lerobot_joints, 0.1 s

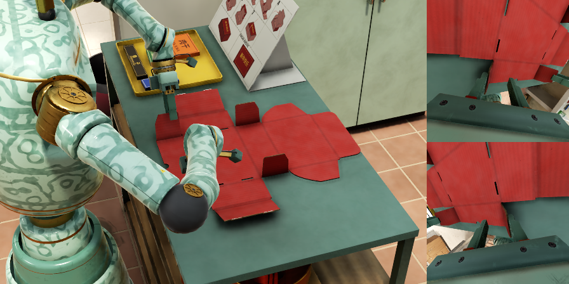R joints 75 58 -94 127 91 -62 85, 363 -136 68, 2 46 -89, 0 -89 -46, 44. L joints 74 57 -91 125 95 -64 83, 369 130 73, -1 -47 -88, -1 -88 47, 44. Torso joints 298. Base. Camera 42 -1409 1228, 22 75 -63, 96 -29 -2
{"right_j1.pos": 75.2, "right_j2.pos": 58.1, "right_j3.pos": -93.9, "right_j4.pos": 127.3, "right_j5.pos": 90.9, "right_j6.pos": -61.6, "right_j7.pos": 85.4, "right_grip.pos": 40, "left_j1.pos": 74.4, "left_j2.pos": 56.6, "left_j3.pos": -91.2, "left_j4.pos": 125.3, "left_j5.pos": 95.4, "left_j6.pos": -63.6, "left_j7.pos": 82.7, "left_grip.pos": 40, "t1.pos": 298.2, "forward.pos": 0.0, "left.pos": 0.0, "turn_left.pos": 0.0}

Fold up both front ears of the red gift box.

{"right_j1.pos": 80.0, "right_j2.pos": 50.3, "right_j3.pos": -96.0, "right_j4.pos": 127.8, "right_j5.pos": 90.7, "right_j6.pos": -69.5, "right_j7.pos": 98.1, "right_grip.pos": 34, "left_j1.pos": 80.1, "left_j2.pos": 49.3, "left_j3.pos": -94.6, "left_j4.pos": 125.9, "left_j5.pos": 94.5, "left_j6.pos": -70.1, "left_j7.pos": 95.1, "left_grip.pos": 35, "t1.pos": 297.3, "forward.pos": 0.0, "left.pos": 0.0, "turn_left.pos": 0.0}
